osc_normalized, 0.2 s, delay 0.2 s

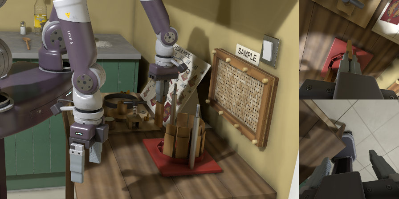R 312 -159 142, 0 0 -100, 0 -100 0, 94. L 369 357 168, -1 1 -100, 70 72 0, 7. Base. Camera 653 -962 624, -23 92 -33, 96 26 7

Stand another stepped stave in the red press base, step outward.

[0.000, -0.002, 0.000, 0.000, 0.000, 0.000, -1.00, 0.074, -0.205, -0.021, -0.008, 0.001, -0.109, 1.00, 0.000, 0.000, 0.000]
